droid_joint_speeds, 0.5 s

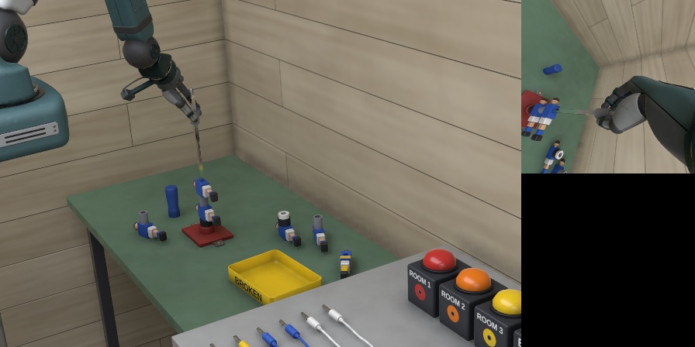R joints -30 45 119 -31 -43, 535 262 1007, 44 -22 -87, 45 89 1, 14, tips 15 33 124, 21 62 125, 4 61 125. Torso joints 832. Base. Camera -279 -1469 1600, 46 81 -37, 85 -52 -8

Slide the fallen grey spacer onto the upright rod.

[0.00, 0.57, -0.28, -0.28, 0.00, 1.00, 0.000, 0.000, 0.000, 0.000, 0.000, 0.000, 0.000, 0.000, 0.000, 0.000, 0.000, 0.000, 0.000]
